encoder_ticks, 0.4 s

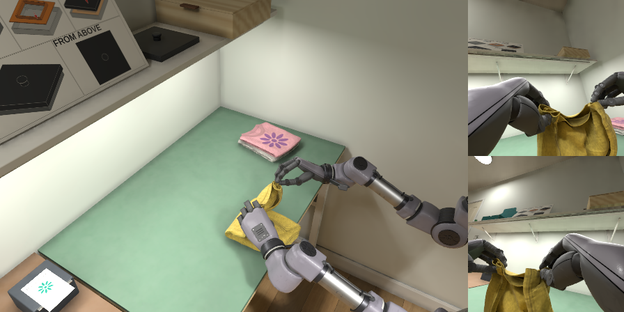R joints 12 -5 101 67 -38 -36, 620 -67 166, 54 72 -43, 62 0 79, 0, tips 16 47 121, 21 59 126, 5 57 125, -11 51 122, -29 52 109. L joints 13 -5 99 66 -36 -37, 632 69 156, 57 -69 -44, -62 -1 -78, 0, tips 14 -45 121, 22 -59 125, 5 -60 125, -11 -53 122, -30 -54 109. Torso joints 493. Base. Camera 290 749 938, 41 -67 -61, -85 -53 1
2179,1995,3199,2813,1613,1642,0,16,47,121,21,59,126,5,57,125,-11,51,122,-29,52,109,2191,1991,3169,2804,1637,1624,0,14,-45,121,22,-59,125,5,-60,125,-11,-53,122,-30,-54,109,493,0,0,2048

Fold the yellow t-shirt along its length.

2267,1982,3150,2683,1564,1806,0,19,67,111,20,41,119,5,49,122,-11,51,122,-29,52,109,2275,1983,3121,2678,1588,1789,0,18,-64,112,21,-43,119,5,-51,121,-11,-53,122,-30,-55,109,493,0,0,2048
